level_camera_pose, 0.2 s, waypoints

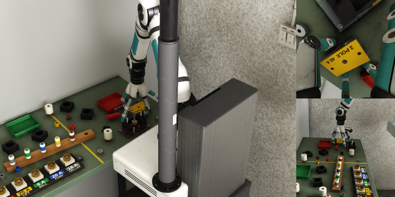R -60 1236 1690, 0 100 0, -62 0 78, 79, tips 0 -48 146, 112 -37 129, 28 38 146, -28 38 146, -113 -36 129. Base. Camera 1250, -1 57 82, 100 1 0
R485809672500600500438500578079t500500500i500500500m500500500r500500500l500500500 B500500500

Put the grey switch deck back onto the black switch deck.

R485809672500600500438500578078t500502500m499499500r501499500
